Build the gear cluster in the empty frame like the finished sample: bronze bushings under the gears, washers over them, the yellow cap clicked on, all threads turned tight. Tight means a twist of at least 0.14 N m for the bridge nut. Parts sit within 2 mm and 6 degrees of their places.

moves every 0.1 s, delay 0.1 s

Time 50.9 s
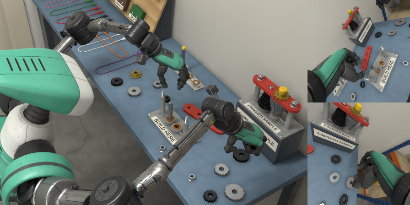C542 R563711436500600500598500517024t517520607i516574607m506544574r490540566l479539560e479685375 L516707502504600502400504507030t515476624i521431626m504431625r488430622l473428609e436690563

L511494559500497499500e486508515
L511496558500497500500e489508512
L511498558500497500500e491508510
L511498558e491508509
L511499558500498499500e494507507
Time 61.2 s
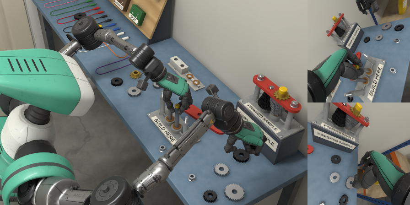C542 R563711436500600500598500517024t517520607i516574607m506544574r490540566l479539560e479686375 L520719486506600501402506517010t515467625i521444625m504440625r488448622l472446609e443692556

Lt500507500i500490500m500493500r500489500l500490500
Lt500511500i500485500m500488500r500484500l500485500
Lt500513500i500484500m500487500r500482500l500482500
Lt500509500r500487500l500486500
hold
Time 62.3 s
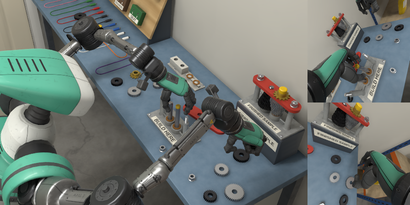C542 R563711436500600500598500517024t517520607i516574607m506544574r490540566l479539560e479686375 L520719486506600501402506517043t515482625i521424625m504424626r488424622l472422609e443692556

L512466510500498500500
L524477520500496500500
L536494529499495501500e505500493
L543510534499494501500
L545517536499494500500
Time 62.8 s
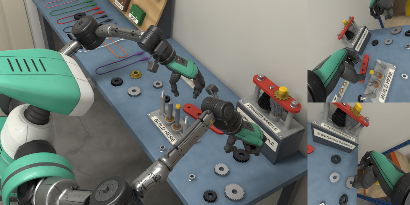C542 R563711436500600500598500517024t517520607i516574607m506544574r490540566l479539560e479686375 L529706493506600501401506513043t515482625i521424625m504424626r488424622l472422609e445689552

L544522535500494500500
L543524535500494500500
L542527533500494500500
L541529532499494500500e514515483
L537532529500494500500
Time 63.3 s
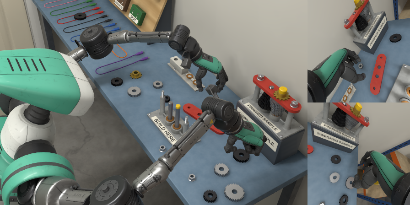C542 R563711436500600500598500517024t517520607i516574607m506544574r490540566l479539560e479686375 L551717510504600500400504502043t515482625i521424625m504424626r488424622l472422609e452696546

L530533524500495500500
L521531516
L512524509
L505515504500499499500
L501507501
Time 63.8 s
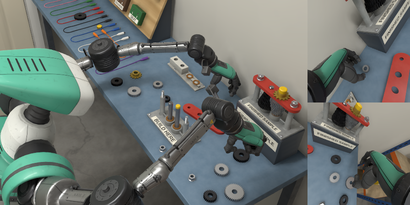C542 R564711436500600500598500517024t517520607i516574607m506544574r490540566l479539560e479686375 L564732521503600500400503496043t515482625i521424625m504424626r488424622l472422609e458703539

hold
hold
hold
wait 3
L500509497
L501519495
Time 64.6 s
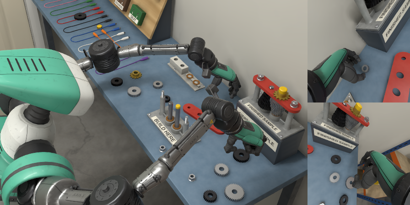C542 R563711436500600500598500517024t517520607i516574607m506544574r490540566l479539560e479686375 L565734521503600500400503495043t515482625i521424625m504424626r488424622l472422609e458704539

L501524496
L500520498
L499512500
hold
Lt500501500
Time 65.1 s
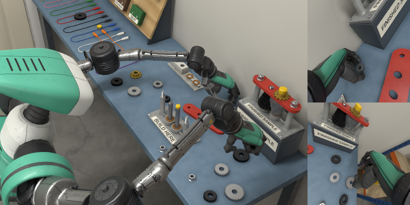C542 R563711436500600500598500517024t517520607i516574607m506544574r490540566l479539560e479685375 L564742520504600500400504495041t515481624i521424625m504424626r488424622l472422609e458708541

Lt500502500
hold
L501504500t500495500i500506500m500506500r500506500l500505500
L501501499t500489501i500511500m500512500r500512500l500511500
L501500499i500512500m500513500r500512500l501512500
L501500500t500489500i500506500m500506500r500506500l501505500
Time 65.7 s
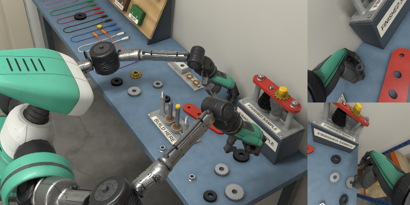C542 R563711436500600500598500517024t517520607i516574607m506544574r490540566l479539560e479686375 L564742520503600500400503495034t515479625i521430626m504430626r488430622l472427609e458708541

Lt500496499i500504499m500504499r500503499l500504500
Lt501493498i500502499m500501499r500505500l500506500
Lt501490497i499505499m500503499
Lt501486496i499506498
Lm500504498
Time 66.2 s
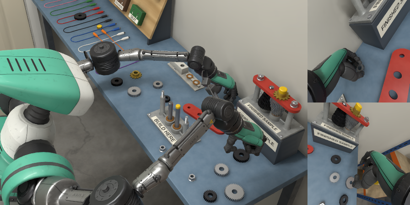C542 R563711436500600500598500517024t517520607i516574607m506544574r490540566l479539560e479686375 L565742520503600500400503495023t515473625i521435626m504435626r488440622l472438609e458708541

Li500508498m501505498r500501500
hold
hold
hold
L498487498e497491499
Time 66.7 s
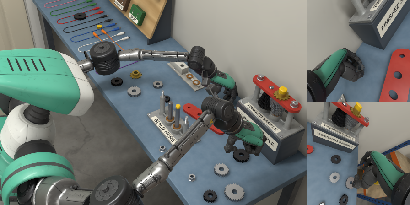C542 R563711436500600500598500517024t517520607i516574607m506544574r490540566l479539560e479685375 L565742520503600500400503495022t515472624i521435626m504435625r488441622l473439609e458708541

L494474496
L486461489501501499500
L477458483500502500500
L471459478500503500500
L467463475500503500500e488479512
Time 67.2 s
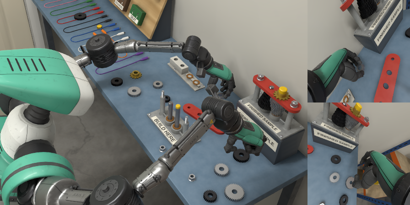C542 R563711436500600500598500517024t517520607i516574607m506544574r490540566l479539560e479685375 L558727515504600500400504497022t515472624i521435626m504435625r488441622l473439609e456701543

L464467473500503500500e486481513
L463469472500503501500e487482509
L461471471500503501500e487482507
L460474470500503501500
L460478469500504501500
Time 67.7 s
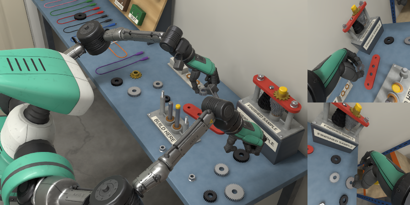C542 R563711436500600500598500517024t517520607i516574607m506544574r490540566l479539560e479685375 L540711501504600501400504502022t515472624i521435626m504435625r488441622l473439609e449692548

L461478470499504500500
L463483471499503500500
L468488476500503501500e493489500
L478496483
L486501490
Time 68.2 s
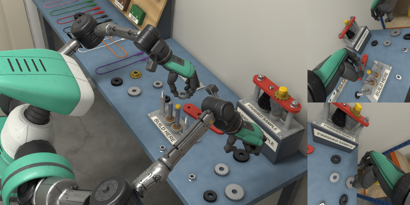C542 R563711436500600500598500517024t517520607i516574607m506544574r490540566l479539560e479686375 L522703487504600500400504508022t515472624i521435626m504435625r488441622l473439609e444686550

L493503495
hold
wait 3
L500500500
Lt500489498
hold
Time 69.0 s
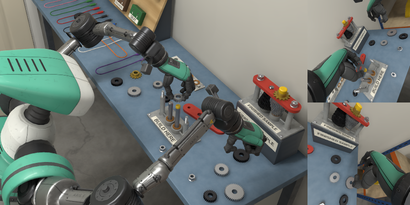C542 R563711436500600500598500517024t517520607i516574607m506544574r490540566l479539560e479686375 L520704485503600500400503508022t515472624i521435626m504435625r488441622l473439609e444685550

hold
hold
L500507500
L500514501499501499500
L500517502
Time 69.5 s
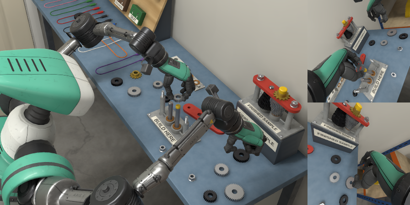C542 R563711436500600500598500517024t517520607i516574607m506544574r490540566l479539560e479686375 L520705485504600500400504508022t514473625i521436626m504435625r488441622l473439609e444685551

L500514501
L500511500
L499509500
L499505500
hold
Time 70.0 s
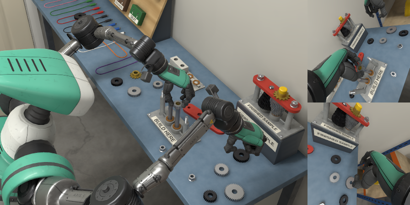C542 R563711436500600500598500517024t517520607i516574607m506544574r490540566l479539560e479686375 L520711486504600499400504509022t514473625i521436626m504435625r488441622l473439609e444689554

hold
L500509500
L500519500e500505504
L500528501e500508506
L500528501e500510507
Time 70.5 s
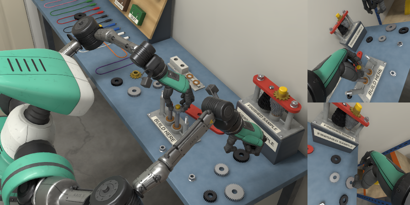C542 R563711436500600500598500517024t517520607i516574607m506544574r490540566l479539560e479686375 L520718486504600499400504509022t514473625i521436626m504435625r488441622l473439609e444690555

L499529500e502511505
L500528500e501511506
L500523500t501488497e501508504
L500516500
L499508500
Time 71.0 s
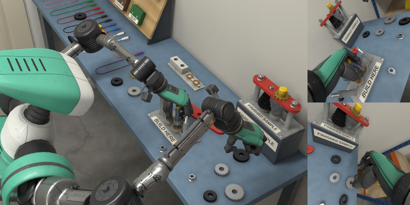C542 R563711436500600500598500517024t517520607i516574607m506544574r490540566l479539560e479685375 L520731486504600499400504509022t514473625i521436626m504435625r488441622l473439609e444695557

L499503500
hold
hold
Lt501491498i500505499m500504499
Lt500497500i500502500m500501500
Lt500501500i500499500m500499500r500499500l500499500
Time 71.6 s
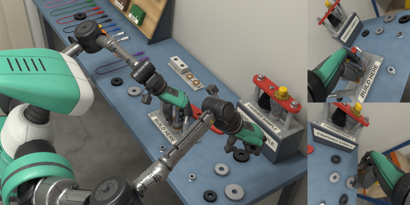C542 R563711436500600500598500517024t517520607i516574607m506544574r490540566l479539560e479685375 L520733486504600499400504509022t514473625i521436626m504435626r488441622l473439609e444696558

Lt500501500m500499500r500498500l500498500
Lt500502500i500498500m500498500r500497500l500497500
Lt500502500i500498500m500498500r500497500l500497500
Lt500505500i500495500m500495500r500493500l500493500
Lt500509499i500490499m500490499r500488500l499485500
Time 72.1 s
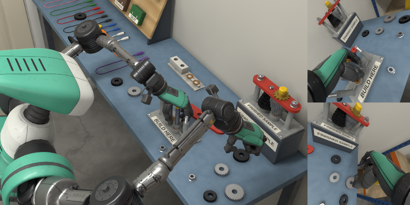C542 R563711436500600500598500517024t517520607i516574607m506544574r490540566l479539560e479685375 L520733486504600499400504509028t514476625i522433626m504432626r488438622l472436609e444696558

Lt501513499i499486499m500486499r500483500l501482500
Lt501515500i499483500m500483500r500479500l500480499
Lt501512500m500488500r500484499
Lt500507500
Ll500498500
